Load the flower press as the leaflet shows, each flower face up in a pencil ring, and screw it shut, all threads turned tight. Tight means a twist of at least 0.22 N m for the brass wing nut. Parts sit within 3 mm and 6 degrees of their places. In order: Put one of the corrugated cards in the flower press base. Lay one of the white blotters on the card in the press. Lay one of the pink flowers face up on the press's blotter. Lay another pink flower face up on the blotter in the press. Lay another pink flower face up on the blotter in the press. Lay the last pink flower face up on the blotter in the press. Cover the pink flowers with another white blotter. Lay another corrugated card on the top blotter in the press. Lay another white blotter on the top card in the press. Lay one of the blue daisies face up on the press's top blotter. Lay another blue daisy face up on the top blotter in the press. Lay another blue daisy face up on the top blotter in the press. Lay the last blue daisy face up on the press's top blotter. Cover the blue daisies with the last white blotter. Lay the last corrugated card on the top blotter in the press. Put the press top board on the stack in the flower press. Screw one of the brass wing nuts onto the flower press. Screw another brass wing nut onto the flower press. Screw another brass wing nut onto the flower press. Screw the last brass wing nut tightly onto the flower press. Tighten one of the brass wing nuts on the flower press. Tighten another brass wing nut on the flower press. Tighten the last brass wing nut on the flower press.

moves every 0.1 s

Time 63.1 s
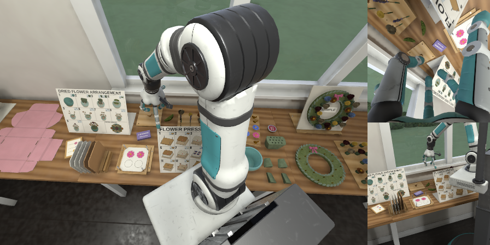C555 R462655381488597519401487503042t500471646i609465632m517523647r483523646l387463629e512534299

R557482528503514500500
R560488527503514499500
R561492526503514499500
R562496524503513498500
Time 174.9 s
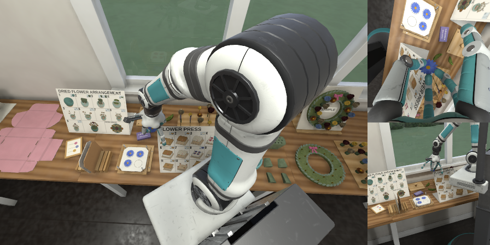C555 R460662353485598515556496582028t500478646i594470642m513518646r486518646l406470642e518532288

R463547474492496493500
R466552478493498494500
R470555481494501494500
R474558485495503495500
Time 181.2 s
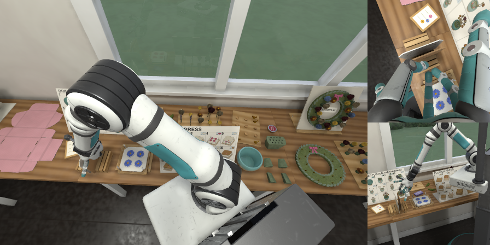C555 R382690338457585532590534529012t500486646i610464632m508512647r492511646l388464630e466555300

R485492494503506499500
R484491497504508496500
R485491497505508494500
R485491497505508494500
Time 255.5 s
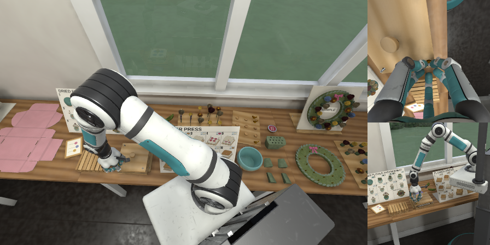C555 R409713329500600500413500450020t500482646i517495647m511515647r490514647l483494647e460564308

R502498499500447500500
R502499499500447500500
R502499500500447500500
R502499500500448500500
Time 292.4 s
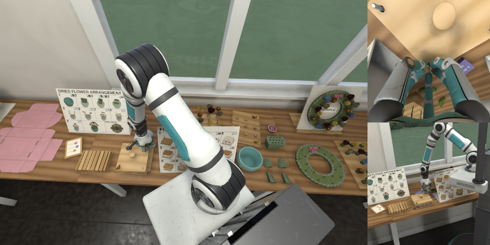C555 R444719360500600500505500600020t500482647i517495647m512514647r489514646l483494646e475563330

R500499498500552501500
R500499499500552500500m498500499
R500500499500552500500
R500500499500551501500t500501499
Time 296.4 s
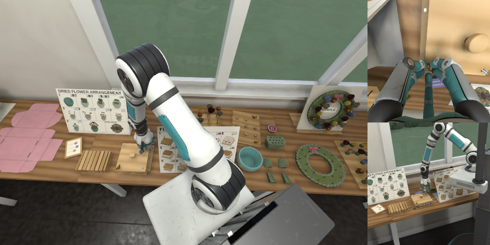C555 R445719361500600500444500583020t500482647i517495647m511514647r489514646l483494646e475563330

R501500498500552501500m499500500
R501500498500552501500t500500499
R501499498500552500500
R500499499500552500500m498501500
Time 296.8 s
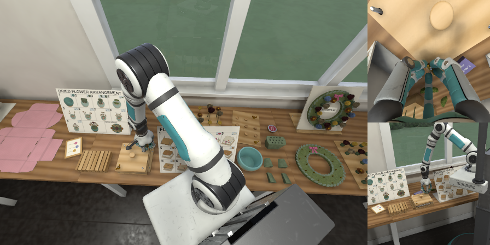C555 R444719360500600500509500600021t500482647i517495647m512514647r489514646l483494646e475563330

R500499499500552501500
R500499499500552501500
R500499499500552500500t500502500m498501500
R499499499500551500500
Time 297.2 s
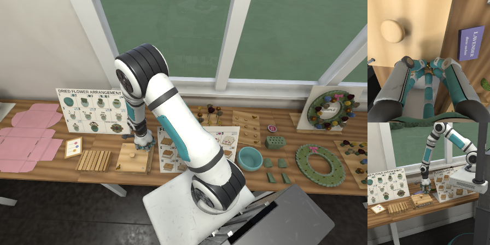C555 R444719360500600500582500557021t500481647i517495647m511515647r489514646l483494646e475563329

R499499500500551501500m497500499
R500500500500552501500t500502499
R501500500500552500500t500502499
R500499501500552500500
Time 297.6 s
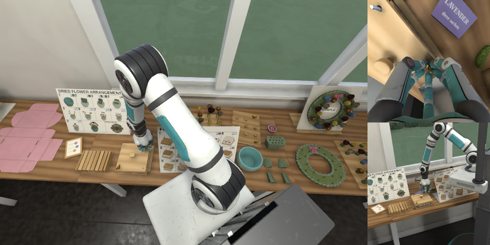C555 R443719360500600500599500483020t500482647i517495647m510515646r489514646l483494646e474564329

R500499501500546500500t500502499m499500500
R501499500500526500500
R502499500500508500500
hold
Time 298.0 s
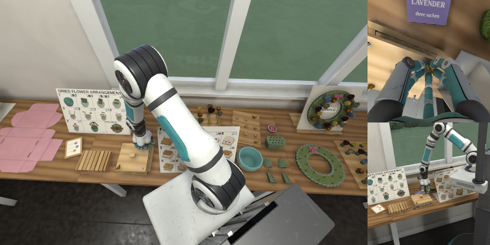C555 R443719360500600500583500444020t500482647i517495647m509515646r489514646l483494646e474564329

Rm500499500
Rm501500500
R501496499500498500500
R501486499500491500500m501500500
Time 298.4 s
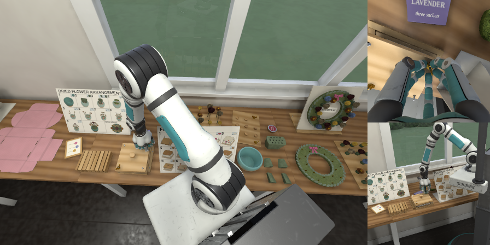C555 R443719360500600500583500444020t500482647i517495647m510515646r489514646l483494646e474564329

R502481500500480501500
R502486501500465501500
R502495500500455500500t500499500
R501499501500451499500
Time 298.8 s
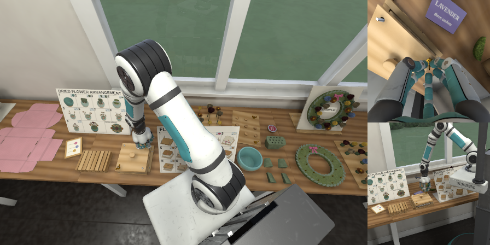C555 R443713360499600500599501489019t500483646i517495647m510515646r489514646l483494646e477560327

R502500501500450500500t500499501
R502499500500450500500
R502499500500451500500
R502499500500451500500
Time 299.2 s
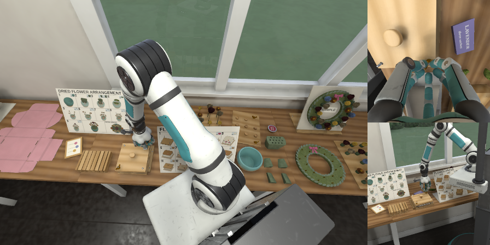C555 R443713361500600500580500559020t500482647i517495647m510515646r489514646l483494646e477560327

R503499501500450500500
R502499501500450500500
R502499500500450500500
R502499500500450500500
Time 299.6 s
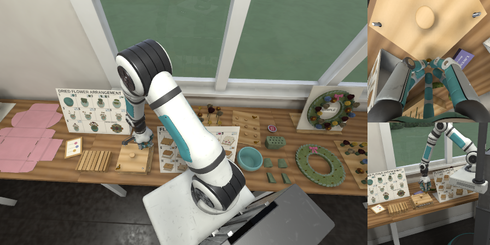C555 R444713361500600500518500598020t500482647i517495647m510515646r489514646l483494646e477560328

R502499501500451500500
R502499501500451500500
R502499500500450500500
R502499500500450500500
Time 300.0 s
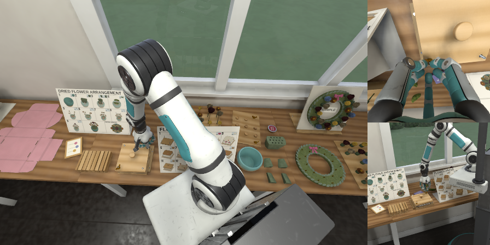C555 R444713361500600500447500585020t500482647i517495647m510515646r489514646l483494646e477560328

R502500500500454500500
R502503500500467500500
R502507500500480500500
R501512500500491501500
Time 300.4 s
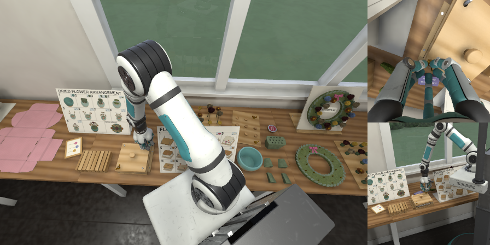C555 R444714361500600500413500550020t500482647i517495647m510515646r489514646l483494646e477561329

R501513500500504501500
R502507499500526500500
R502501499500544500500
R502499498500551500500
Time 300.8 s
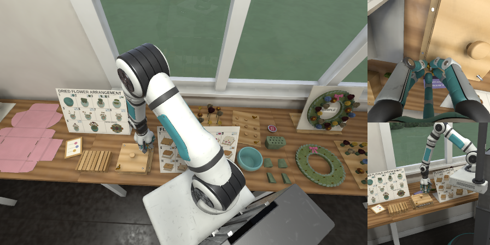C555 R444719361500600500432500574020t500482647i517495647m511515647r489514646l483494646e475564330

R502499498500552500500
R501499498500552500500t500500499
R500499498500552500500
R500500498500551500500m498500500
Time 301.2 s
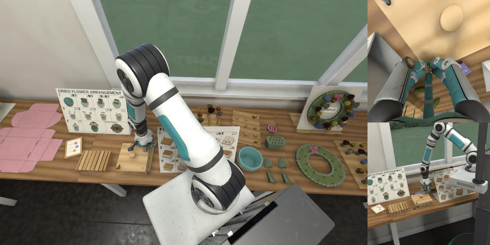C555 R444719360500600500504500600021t500481647i517495647m512514647r489514646l483494646e475563330

R500499498500551501500
R500499499500552501500
R500499499500552500500m498500500
R500499499500552500500
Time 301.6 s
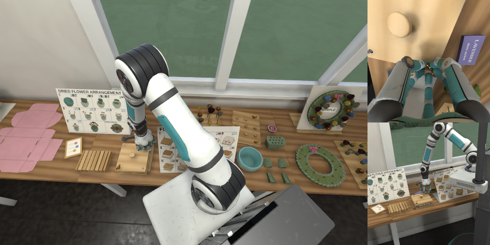C555 R444719360500600500572500569021t500481647i517495647m511514647r489514646l483494646e475564330

R500499499500552500500t500502500
R500499500500552500500m498501499
R500499500500552500500
R500500500500552501500
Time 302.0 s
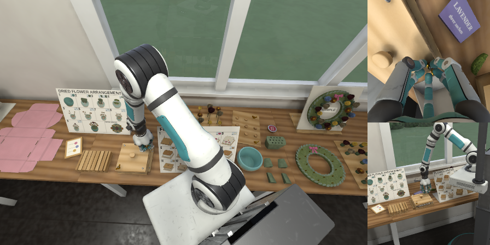C555 R443719360500600500600500498020t500481647i517495647m510515647r489514646l483494646e475564329

R500500501500552501500
R501499501500542500500t500502499
R501499500500522500500m499500500
Rm501499500
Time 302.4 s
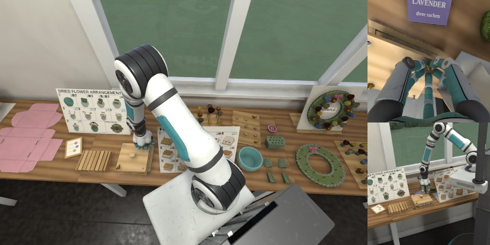C555 R443719360500600500584500445020t500481647i517495647m510515646r489514646l483494646e474564330

Rt500502499
hold
R502495500500496500500
R502485500500488499500t500503498
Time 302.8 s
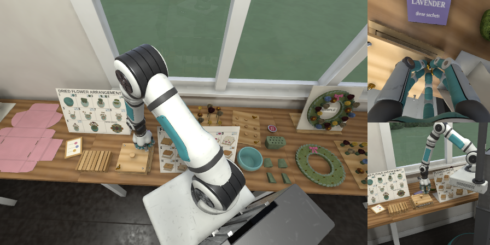C555 R443719360499600500583501444020t500482647i517495647m511515646r489514646l483494646e475563329

R502481500500477499500
R501488500500463500500t500501499
R502497500500454500500t500499501
R502499501500451500500t500498501
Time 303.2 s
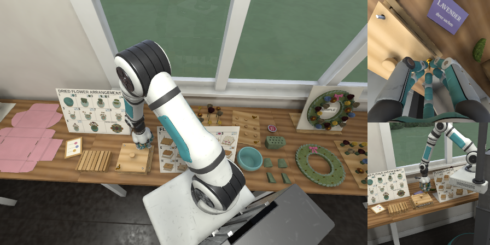C555 R443714360500600500600500493019t500484645i517495647m511515646r489514646l483494646e476560327

R502499501500451500500t500498501
R502499501500451500500
R502499500500451500500
R502499500499450500500
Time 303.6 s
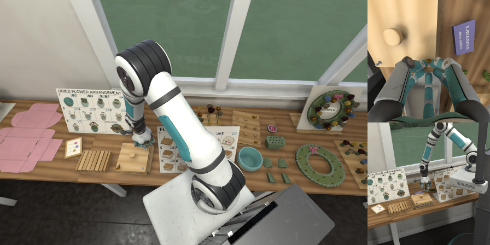C555 R443714361500600500579499562020t500482646i517495647m511515646r489514646l483494646e477560327

R502499501499450500500
R502499501500451500500
R502499500500451500500
R502499500500450500500
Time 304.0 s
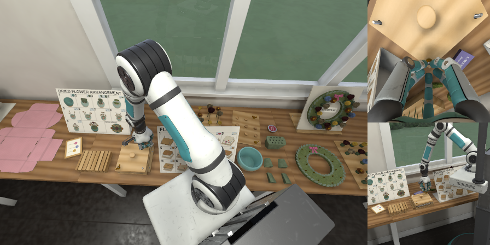C555 R444714361501600500516500599020t500482646i517495647m511515646r489514646l483494646e477560328

R502499501500450500500
R502499501500451500500
R502499500500451500500
R502499500500451500500
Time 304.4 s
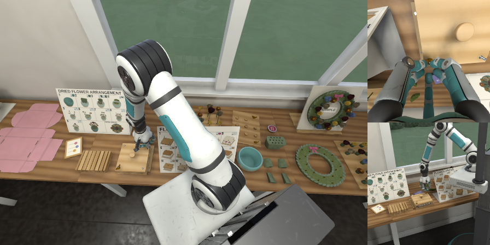C555 R444714361501600500453500588020t500482646i517495647m511515646r489514646l483494646e477560328

R502500500500456500500
R502503500500468500500
R501508500500480500500
R501513500
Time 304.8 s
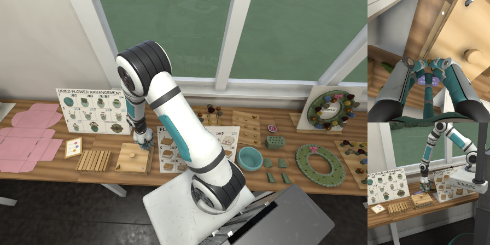C555 R444715361500600500413500549020t500482646i517495647m511515646r489514646l483494646e476561329

R501513500500508500500
R502506499500530500500
R502500498500546501500
R502499497500551501500
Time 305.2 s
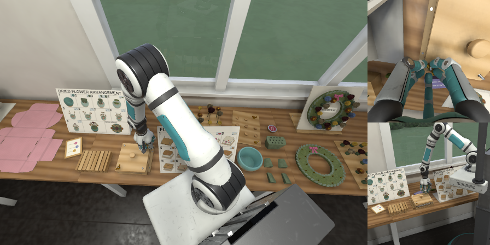C555 R444719361500600500435500576020t500482646i517495647m511515647r489514646l483494646e475564330

R502499498500552500500m499500500
R501499498500552500500
R500499498500552500500
R500499498500552500500m498500500
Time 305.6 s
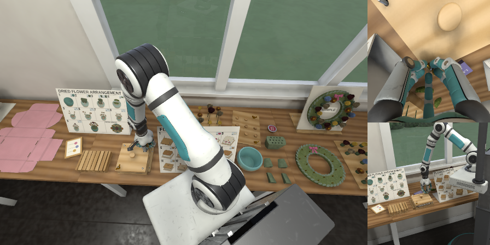C555 R444719360501600500506500600021t500482646i517495647m512515647r489514646l483494646e475564330

R500499498500552500500m497500500
R500500499500552501500
R499500499501552501500m497500499
R499499499500552500500t500501500m497500499
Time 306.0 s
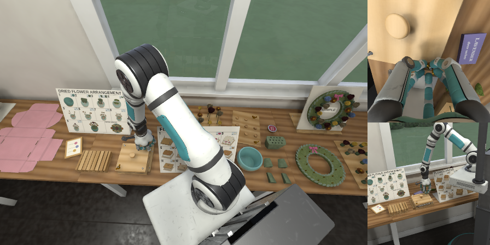C555 R444719360500600500575500567021t500481647i517495647m512514647r489514646l483494646e474564330

R499499500500552500500
R500500501500552500500m496500499
R500499501500552500500
R500499501500552500500m495500499
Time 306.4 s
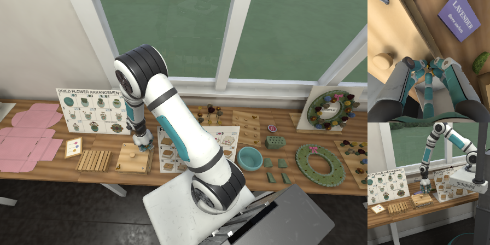C555 R443719360500600500600500495021t500481647i517495647m511515647r489514646l483494646e474564330

R500500501501552500500
R501500501501538500500
R502499501500518500500t500502500m495499498
hold
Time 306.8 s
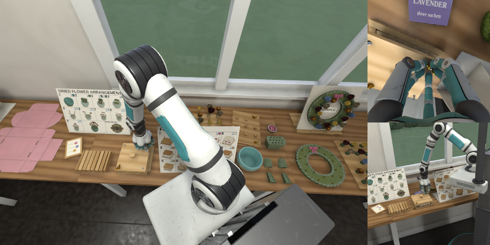C555 R443719360500600500583500445021t500482647i517495647m512515647r489514646l483494646e474564330

R503500500t500502499
Rm494499498
R503493500500495500500t500501499
R503483500500487500500m494499498
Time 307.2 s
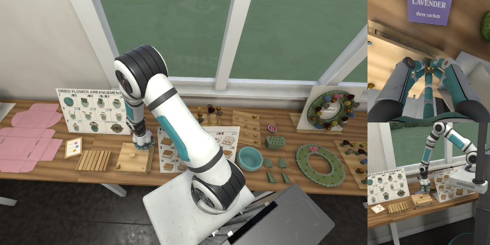C555 R443718360500600500585500447020t500482647i517495647m510516647r489514646l483494646e475563329

R502482499500475500500m496498498
R502491500500463500500m500499499
R502498501500456500500t500499500m504500501
R502499501500455500500
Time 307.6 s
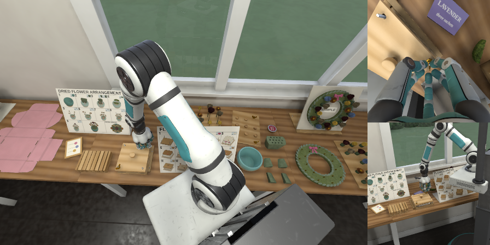C555 R443714361500600500600500494018t500483646i517495647m507514645r489514646l483494646e476560328

R503499501500455500500
R504499501500454500500
R503499501500454500500
R503499501500454500500
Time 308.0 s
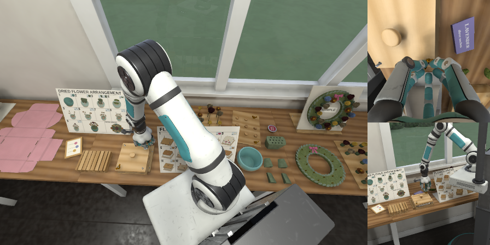C555 R444714361500600500586500551020t500482646i517495647m510514646r489514646l483494646e477560328

R503499501500454500500
R503499501500454500500
R502501500500462500500
R502504500500473500500
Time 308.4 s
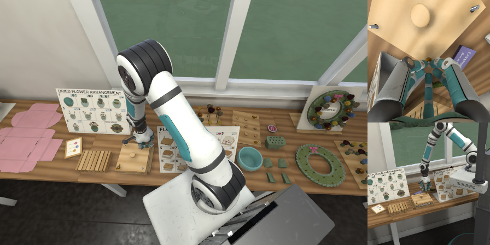C555 R444714361500600500529500596020t500482646i517495647m510514646r489514646l483494646e477560328

R501509500500485500500
R501513500500494500500
R502511499500512500500
R502505499500533501500
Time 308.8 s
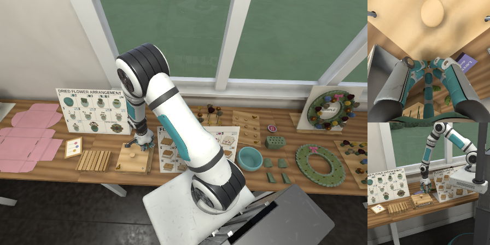C555 R445719361501600500523500597020t500482646i517495647m510514646r489514646l483495646e475564330

R502500498500546501500
R502499498500550500500
R501500498500550500500
R501500499500550500500i499505499l503496500
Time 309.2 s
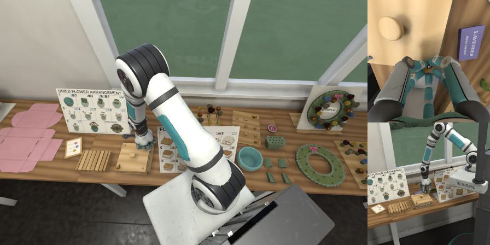C555 R445719361500600500575500566020t500482646i518489648m510514646r489514646l481497647e475564330

R501500499500550500500i499506498
R502500499500550500500i500508499
R502500499500550500500i502511499l500501500
R503499499500550500500i503514500
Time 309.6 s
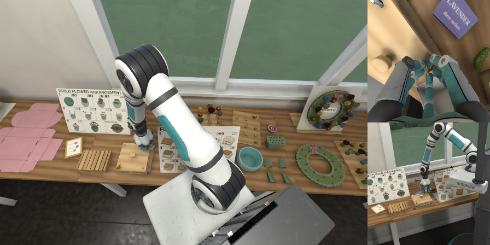C555 R444719360500600500599500489020t500482647i514483646m510514646r490516647l483494647e475564330

R503499499500538500500i503515500
R504500499500518500500i504517500r499497500
Ri504518500
Ri505519500r498496499
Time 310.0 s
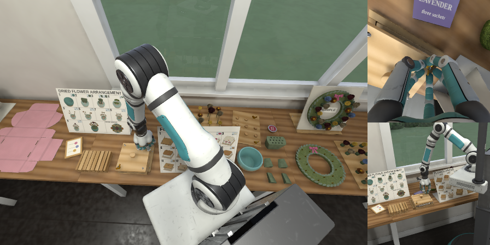C555 R444719360500600500590500456021t500482647i513484646m510514646r490517647l483495647e475564330

Ri506520500r499495499
R505499499500496499500i506521499r499495499
R505499498500488499500i505518499r501499500
R505499498500483500500i505519498r501501500
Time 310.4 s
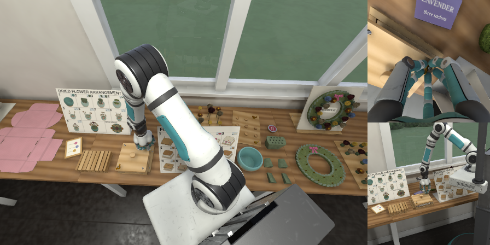C555 R444719360500600500592500460019t500482646i516491646m510514646r489513646l483494647e475564329

R506499498500481500500i505519498r501502500
R506499499499482499500
R506499499499484499500i505516498m501501500l499504499
R506491501500488500500t500499500i505514498r499502500l498505499
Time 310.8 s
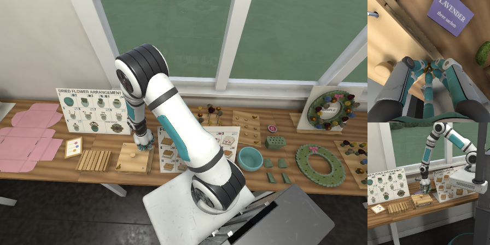C555 R444719360500600500599500488020t500482646i518498647m510515646r490514646l483490647e475564330

R505479503500493500500i505512498m501501500l498505499
R502473518502489500500i502512497r499501500l500506498
R495474540505478502500i497493500l501502499
R495476555507469501500i496487501l501499500
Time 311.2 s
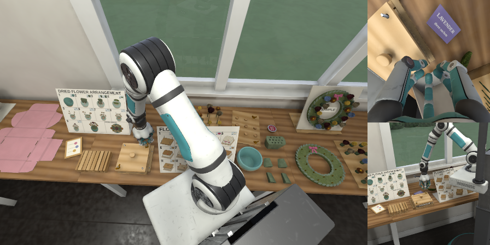C555 R443709369498600504600502509022t500481646i523508645m511516646r489516646l481496646e479559329

R500474560508465500500i496487501
R509472558509462498500i498492500
R518471554510461496500i499496500
R527471550509460494500
